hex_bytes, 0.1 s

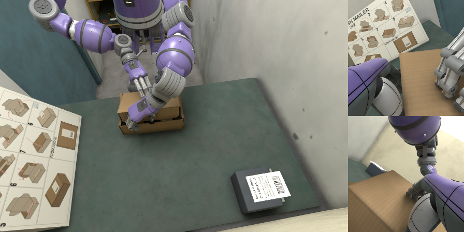R -123 596 480, 25 82 -51, 36 -57 -74, 96, tips 15 -7 124, 21 104 125, 3 105 124, -13 105 121. L -129 595 353, -1 100 6, 95 -1 30, 44, tips 14 -17 124, 21 -76 125, 4 -76 126, -12 -77 121. Base. Camera 1557, -2 85 53, 100 3 0

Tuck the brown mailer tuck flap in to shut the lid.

80680380280780E80102A8008008008008008008008008008008008007D87F47B68008008008798137F87FB800800800800800800800800800800800800
